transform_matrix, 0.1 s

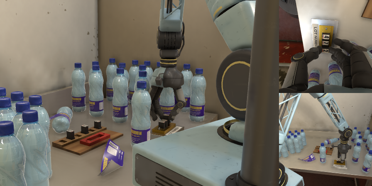R 550 -229 72, 0 1 -100, 92 39 0, 15, tips 0 -21 175, 30 33 178, 0 17 178, -30 33 178. Camera -251 572 395, 75 -63 -21, -64 -77 1
matrix: -0.390 0.921 -0.004 0.550 0.921 0.390 0.006 -0.229 0.007 -0.001 -1.000 0.072; gripper: 0.015; thumb: 0.000 -0.021 0.175; index: 0.030 0.033 0.178; middle: 0.000 0.017 0.178; ring: -0.030 0.033 0.178

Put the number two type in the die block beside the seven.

matrix: -0.389 0.921 -0.004 0.550 0.921 0.389 0.006 -0.230 0.007 -0.001 -1.000 0.068; gripper: 0.000; thumb: 0.000 -0.009 0.171; middle: 0.000 -0.003 0.169
